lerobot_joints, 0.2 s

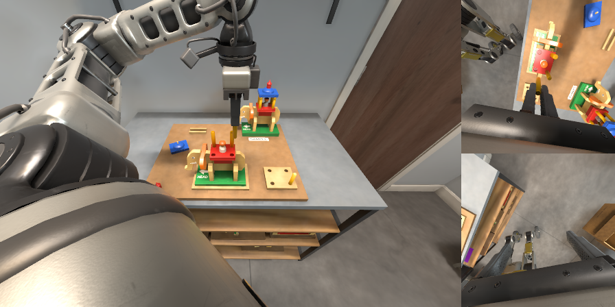R joints -23 126 40 111 -55 89 -141, 368 -285 1159, 0 0 -100, 0 -100 0, 110. L joints 111 69 -86 122 -71 105 10, 338 273 1116, 1 0 -100, 72 69 0, 11. Torso joints 443. Base. Head 44 45. Camera 99 56 1319, 51 49 -71, 69 -72 0
{"right_j1.pos": -22.6, "right_j2.pos": 125.9, "right_j3.pos": 39.9, "right_j4.pos": 110.5, "right_j5.pos": -55.0, "right_j6.pos": 89.0, "right_j7.pos": -140.6, "right_grip.pos": 100, "left_j1.pos": 110.8, "left_j2.pos": 68.9, "left_j3.pos": -86.3, "left_j4.pos": 122.2, "left_j5.pos": -71.1, "left_j6.pos": 104.8, "left_j7.pos": 9.6, "left_grip.pos": 10, "t1.pos": 443.0, "forward.pos": 0.0, "left.pos": 0.0, "turn_left.pos": 0.0, "pan.pos": 44.0, "tilt.pos": 44.9}

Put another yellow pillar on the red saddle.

{"right_j1.pos": -22.7, "right_j2.pos": 126.0, "right_j3.pos": 39.9, "right_j4.pos": 110.4, "right_j5.pos": -55.0, "right_j6.pos": 88.9, "right_j7.pos": -140.6, "right_grip.pos": 100, "left_j1.pos": 110.8, "left_j2.pos": 78.2, "left_j3.pos": -85.1, "left_j4.pos": 128.4, "left_j5.pos": -70.2, "left_j6.pos": 106.8, "left_j7.pos": 7.0, "left_grip.pos": 0, "t1.pos": 442.9, "forward.pos": 0.0, "left.pos": 0.0, "turn_left.pos": 0.0, "pan.pos": 44.0, "tilt.pos": 44.9}
